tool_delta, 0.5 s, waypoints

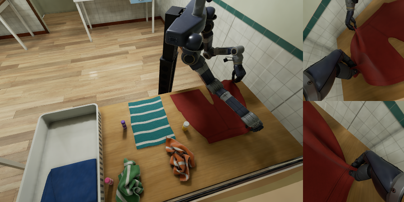R 683 888 426, 8 100 2, 96 -9 26, 1, tips 15 36 125, 21 53 126, 4 52 126, -13 47 122, -28 49 110. L 668 802 796, 7 100 2, -26 0 96, 0, tips 13 -39 124, 17 -54 126, 4 -54 126, -12 -47 122, -27 -49 109. Base. Camera 1733, -1 80 59, 100 1 0

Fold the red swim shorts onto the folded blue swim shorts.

R499492487494500500499t504532485i499480491m501489494r500500499l500500500 L551500450500496500500t506469485i503519492m501510495r500500500l500500500 B500500500
